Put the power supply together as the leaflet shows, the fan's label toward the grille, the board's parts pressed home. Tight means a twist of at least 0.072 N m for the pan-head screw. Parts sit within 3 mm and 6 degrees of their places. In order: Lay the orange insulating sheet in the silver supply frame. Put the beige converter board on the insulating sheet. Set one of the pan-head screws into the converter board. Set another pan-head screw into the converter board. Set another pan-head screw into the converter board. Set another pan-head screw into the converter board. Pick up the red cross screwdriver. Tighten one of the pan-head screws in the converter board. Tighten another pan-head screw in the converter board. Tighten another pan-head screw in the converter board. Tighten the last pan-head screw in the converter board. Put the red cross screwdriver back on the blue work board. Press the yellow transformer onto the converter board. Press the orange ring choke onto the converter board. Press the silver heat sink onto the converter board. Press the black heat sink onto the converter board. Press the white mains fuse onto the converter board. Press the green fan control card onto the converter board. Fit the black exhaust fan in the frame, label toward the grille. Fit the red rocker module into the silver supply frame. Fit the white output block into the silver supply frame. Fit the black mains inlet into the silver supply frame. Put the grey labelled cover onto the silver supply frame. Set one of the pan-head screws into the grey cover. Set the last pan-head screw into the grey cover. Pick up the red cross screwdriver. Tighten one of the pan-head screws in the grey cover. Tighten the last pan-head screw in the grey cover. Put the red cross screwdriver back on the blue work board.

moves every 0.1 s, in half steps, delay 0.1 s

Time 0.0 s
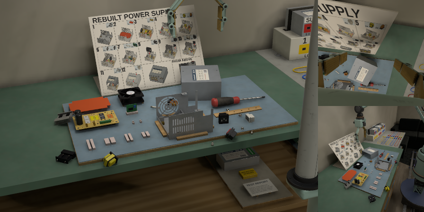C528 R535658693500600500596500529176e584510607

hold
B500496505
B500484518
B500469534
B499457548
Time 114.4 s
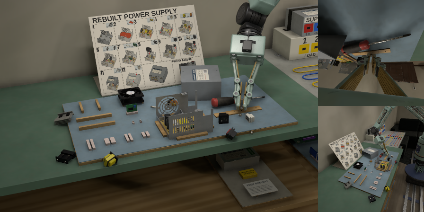C528 R568694618482564425597502478007e642548637

R500504504481500504500
R502502503478500506500
R501504506476500507500
R501504506476500507500
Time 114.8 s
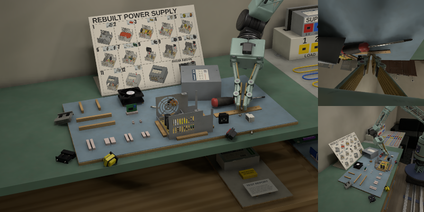C528 R569695620480551417598501478007e641558644

R501506506478500506500
R502504503481500504500
R499504503488500502500
hold
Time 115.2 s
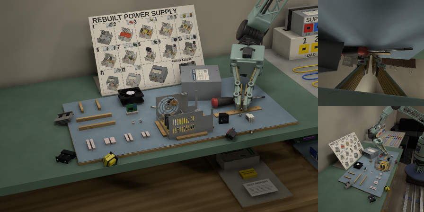C528 R569696621479540411598501478007e639567650

hold
hold
R500500500500502500506
hold
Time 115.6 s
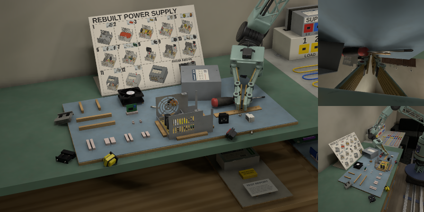C528 R569696621479539410597501477009e640567650

hold
hold
hold
hold
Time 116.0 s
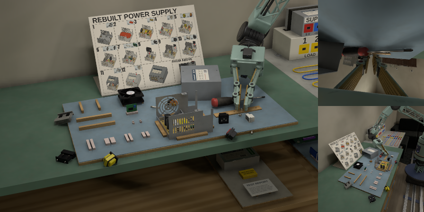C528 R569696621479539411597501477014e640567650

hold
hold
hold
hold
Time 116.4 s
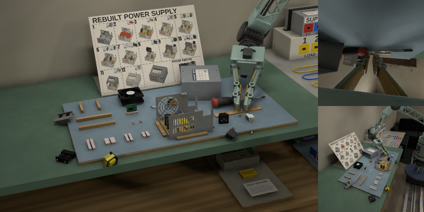C528 R569696621479539411597501477014e640567650

hold
R501498502
R503496505
R503492510
R502488512503498501500
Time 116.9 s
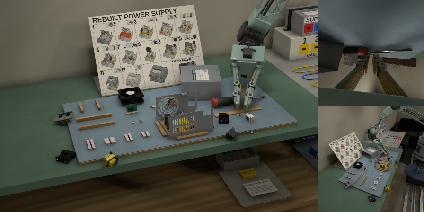C528 R569695621479539411597501477014e640567651

R502478508509486500500
R501472502516474496500
R500478496525462495500
R499486494532454496500
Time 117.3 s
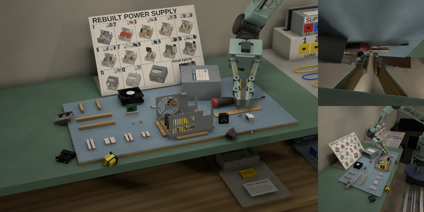C528 R570690623491547412599501490014e638563645

R499492494535450496500
R500494496537448500500
R500496496536448503500
R501494493535448505500
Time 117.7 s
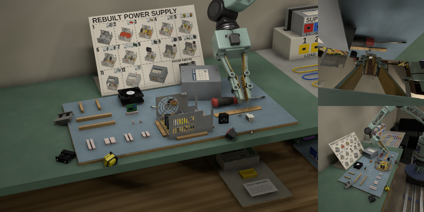C528 R570689622520567429597499526014e630558629

R499496494535448510500
R499496494535448512500
R500496496534448515500
R500498496533448518500
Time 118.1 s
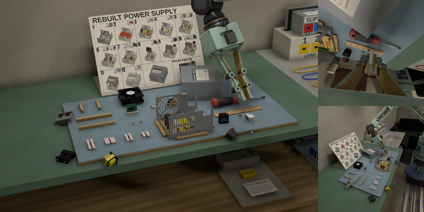C528 R570688621535584458580496559014e627548612

R497496495531448522500
R497496495529448523500
R499496494526448526500
R497496495523448528500
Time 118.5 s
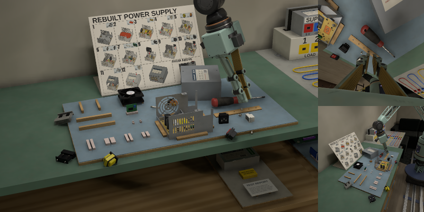C528 R570688620531594488554493584014e632533596

R497496495521448529500
R496498493518448531500
R498498492514450533500
R499498494511450535500
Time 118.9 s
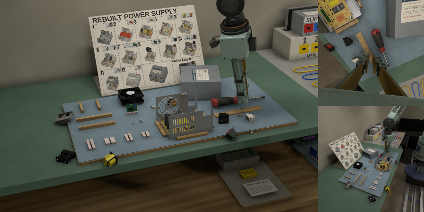C528 R569688619509599509520489597014e643519586

R499500494506452535500
R499500494503456533500
R500502496501468522500
R499500498501480513500
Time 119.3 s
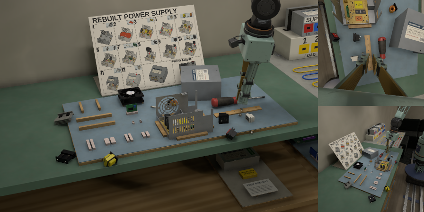C528 R569688618481597512489485598014e653511585

R500500500498488508500
R500502500497490506500
R500502500497490506500
R499502498498490505500
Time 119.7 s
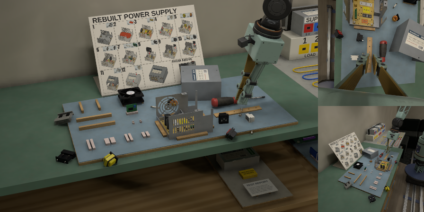C528 R569688617473596509480485597014e655510588

R499500498499490507500
R498500497499490507500
R502500499498490508500
R500500500498490508500
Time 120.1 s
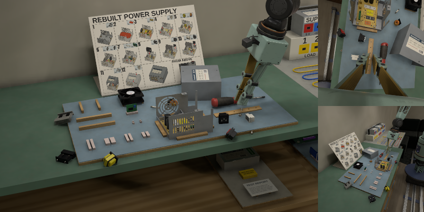C528 R568689617468594507473484595014e656510589

R500500500498490505500
R498500497498490505500
R499502498498492505500
R500502500498492505500
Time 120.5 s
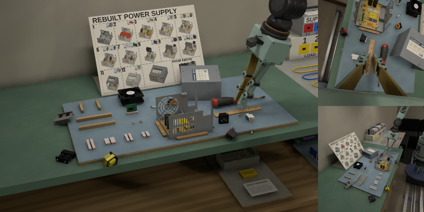C528 R568689617463593504468484593014e657510591

R500500500497492506500
R500500500497492506500
R498500501498490505500
R499502498498490505500
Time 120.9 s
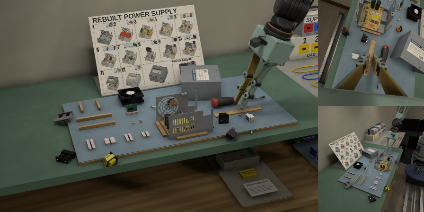C528 R569689617459591500463483591014e657510594

R499502498498492505500
R500502500497492506500
R500504500498492505500
R498510501498492505500
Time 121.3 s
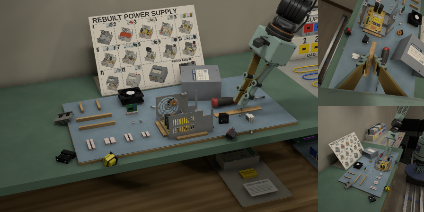C528 R568690617456590496458483589014e658511596

R497512499
hold
hold
hold
